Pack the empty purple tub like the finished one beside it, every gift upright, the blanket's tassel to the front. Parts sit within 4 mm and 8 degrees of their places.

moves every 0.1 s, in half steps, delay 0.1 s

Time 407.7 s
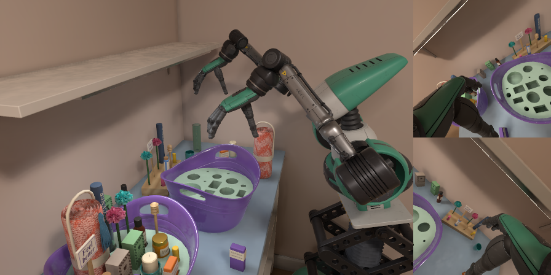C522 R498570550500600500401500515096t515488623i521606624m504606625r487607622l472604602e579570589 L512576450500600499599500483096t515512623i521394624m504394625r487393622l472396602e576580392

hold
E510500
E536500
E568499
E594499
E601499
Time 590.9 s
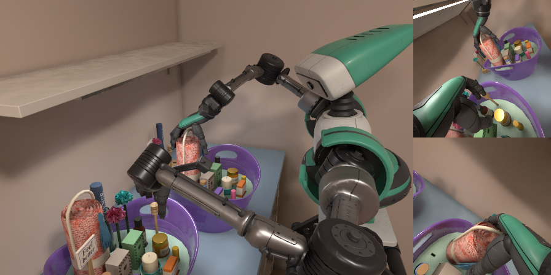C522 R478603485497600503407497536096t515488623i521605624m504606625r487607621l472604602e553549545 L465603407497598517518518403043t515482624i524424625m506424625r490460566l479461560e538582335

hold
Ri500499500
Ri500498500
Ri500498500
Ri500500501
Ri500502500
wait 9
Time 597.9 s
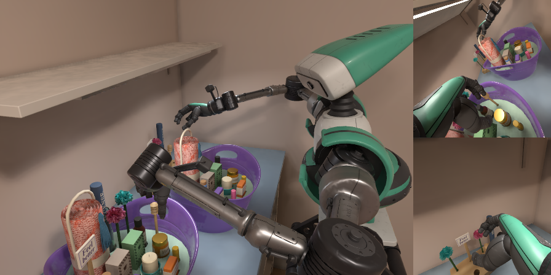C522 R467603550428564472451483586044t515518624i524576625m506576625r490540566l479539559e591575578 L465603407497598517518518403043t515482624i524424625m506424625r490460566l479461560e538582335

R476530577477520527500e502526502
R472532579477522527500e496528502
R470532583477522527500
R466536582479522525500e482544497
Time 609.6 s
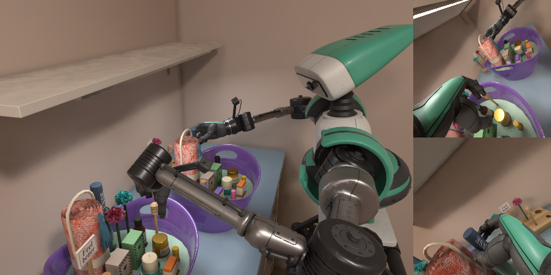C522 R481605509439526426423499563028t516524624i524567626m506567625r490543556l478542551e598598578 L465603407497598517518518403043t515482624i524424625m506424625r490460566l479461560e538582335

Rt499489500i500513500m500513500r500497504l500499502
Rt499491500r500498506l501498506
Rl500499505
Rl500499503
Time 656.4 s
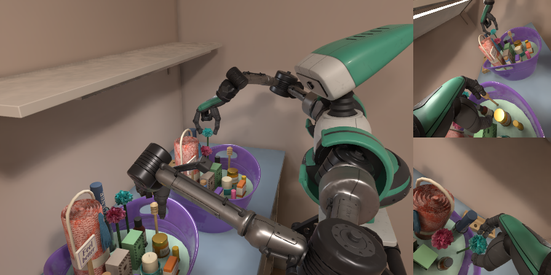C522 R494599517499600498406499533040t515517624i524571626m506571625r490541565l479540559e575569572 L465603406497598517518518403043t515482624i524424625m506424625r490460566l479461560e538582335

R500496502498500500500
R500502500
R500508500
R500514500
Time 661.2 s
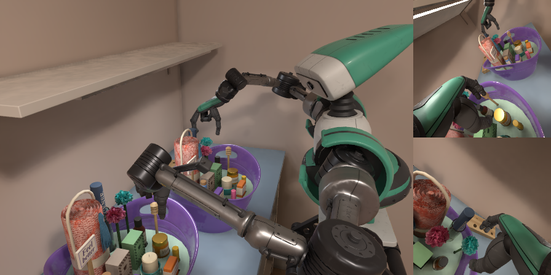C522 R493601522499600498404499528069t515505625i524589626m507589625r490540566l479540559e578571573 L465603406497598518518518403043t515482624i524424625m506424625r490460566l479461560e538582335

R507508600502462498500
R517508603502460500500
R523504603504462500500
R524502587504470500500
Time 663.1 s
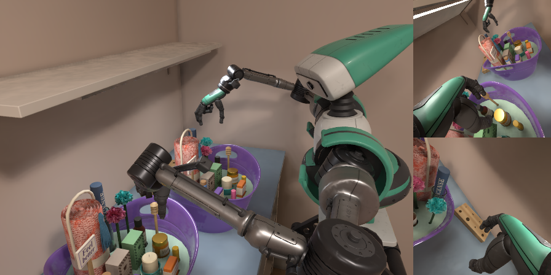C522 R498603554500600500401500490069t515505625i524589626m507589625r490540566l479540559e600579579 L465603407497598517518518403043t515482624i524424625m506424625r490460566l479461560e538582335

done
